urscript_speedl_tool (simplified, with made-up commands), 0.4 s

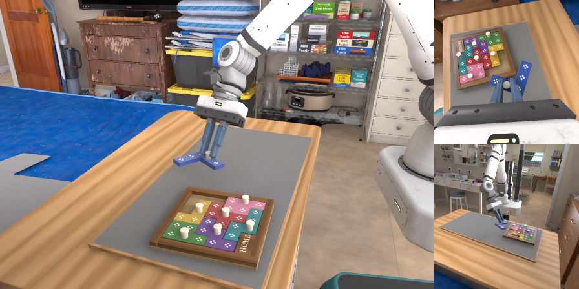R -20 354 728, -29 82 -49, -88 -3 46, 14. Camera 462, 0 42 91, 100 0 0

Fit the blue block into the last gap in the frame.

speedl(in_tool([0.051, -0.034, 0.049, 0.40, -0.04, -0.58]), a=5)
rq_move(254)
